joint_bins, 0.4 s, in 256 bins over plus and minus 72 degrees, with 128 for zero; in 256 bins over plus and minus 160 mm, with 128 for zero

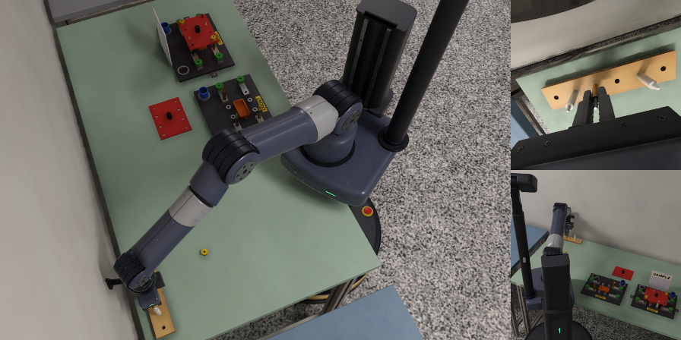R joints 15 75 40 0 65 18, 677 -162 872, 0 0 -100, -55 -84 0, 11. Torso joints 585. Base. Camera 800 259 2134, -41 -28 -87, -56 83 -1

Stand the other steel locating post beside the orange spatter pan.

128 122 131 128 131 128 16 128 128 128 128
